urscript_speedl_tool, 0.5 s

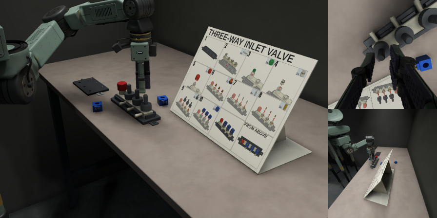R -77 424 1051, 0 100 0, 4 0 100, 24. Base. Camera 1391, -1 44 90, 100 2 0

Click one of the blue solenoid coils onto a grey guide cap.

speedl(in_tool([0.144, 0.062, 0.008, 0.00, -0.01, -1.55]), a=5)
rq_move(152)
set_base([0.000, 0.000, 0.000])
